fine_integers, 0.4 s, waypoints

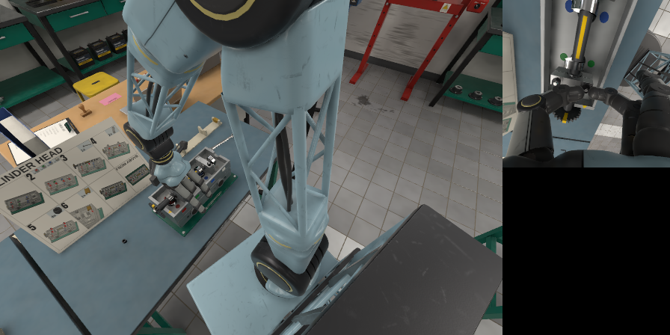R 451 119 150, 0 1 -100, -88 -48 0, 5, tips 0 -15 158, 30 95 176, 0 13 161, -30 108 170. Base. Camera -1 158 780, 48 -37 -79, -61 -79 0
45143,11893,15025,-26972,16019,102,536,0,-1544,15825,3034,9507,17595,0,1321,16068,-3034,10816,17018,0,0,0

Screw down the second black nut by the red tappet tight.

45197,12013,15007,-30461,7261,77,934,0,-1744,15819,3034,9489,17602,0,1518,16041,-3034,10977,16899,1,3,0
